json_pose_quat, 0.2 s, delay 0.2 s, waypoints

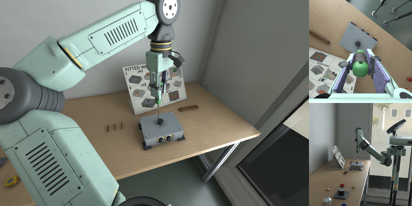R 589 -141 268, 2 -1 -100, -54 84 -1, 31. Base. Head -16 37. Camera 239 -23 491, 77 -21 -61, -27 -96 0
{"arm": {"position": [0.589, -0.141, 0.268], "rotation": [0.006, -0.283, 0.959, -0.006], "gripper": 0.031}, "base": [0.000, 0.000, 0.000], "head": [-0.272, 0.652]}

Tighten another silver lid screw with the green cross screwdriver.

{"arm": {"position": [0.545, -0.076, 0.261], "rotation": [0.001, -0.672, 0.740, 0.000], "gripper": 0.000}, "head": [-0.271, 0.652]}
